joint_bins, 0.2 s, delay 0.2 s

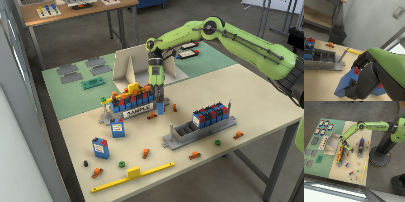R joints -56 115 50 81 57, 407 -553 162, -2 4 -100, 35 94 3, 50, tips 15 15 124, 24 80 125, 6 80 125, -10 43 56. Torso joints 690. Base. Camera 686 395 879, -20 -77 -60, -96 27 -4

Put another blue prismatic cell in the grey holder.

128 128 127 129 128 94 128 128 128 128 128 128 128 128 128 128 128 128 144 128 128 128
